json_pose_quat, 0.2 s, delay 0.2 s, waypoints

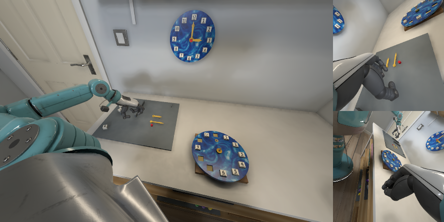R 502 -261 143, 0 0 -100, 0 100 0, 0, tips 11 43 121, 22 48 125, 3 51 126. L 324 501 84, 0 0 -100, -96 27 0, 23, tips 17 -21 106, 17 -73 108, 6 -43 74. Base. Head 47 41. Camera 153 62 503, 52 55 -66, 73 -68 0
{"right": {"position": [0.502, -0.261, 0.143], "rotation": [0.002, -0.001, -1.000, -0.001], "gripper": 0.000, "thumb": [0.011, 0.043, 0.121], "index": [0.022, 0.048, 0.125], "middle": [0.003, 0.051, 0.126]}, "left": {"position": [0.324, 0.501, 0.084], "rotation": [0.001, 0.603, -0.798, 0.000], "gripper": 0.023, "thumb": [0.017, -0.021, 0.106], "index": [0.017, -0.073, 0.108], "middle": [0.006, -0.043, 0.074]}, "base": [0.000, 0.000, 0.000], "head": [0.819, 0.715]}

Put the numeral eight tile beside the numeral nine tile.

{"right": {"position": [0.502, -0.260, 0.143], "thumb": [0.011, 0.042, 0.121], "index": [0.022, 0.047, 0.125], "middle": [0.003, 0.050, 0.126]}, "left": {"position": [0.231, 0.579, 0.075], "rotation": [0.001, 0.515, -0.857, -0.002], "gripper": 0.024}}
